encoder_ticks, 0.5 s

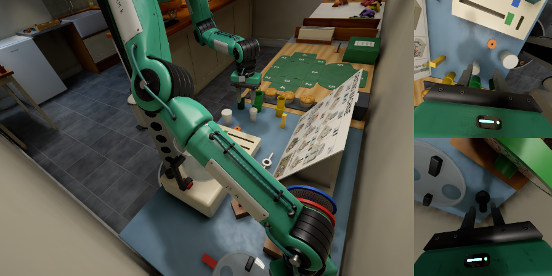R joints 22 38 -2 33 30 -53 39, 500 -740 68, 10 -24 -97, 92 39 0, 36. L joints 10 -5 -56 86 5 -96 129, 362 -113 147, 0 0 -100, -96 29 0, 48. Torso joints 945. Base. Camera 387 -826 628, -22 69 -69, 98 18 -13
2303,2481,2023,2423,2384,1440,2494,36,2166,1987,1413,3026,2110,955,3518,48,945,0,0,2048

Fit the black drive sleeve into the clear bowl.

2327,2472,2018,2372,2381,1469,2476,36,2165,1987,1413,3026,2110,955,3518,48,945,0,0,2048
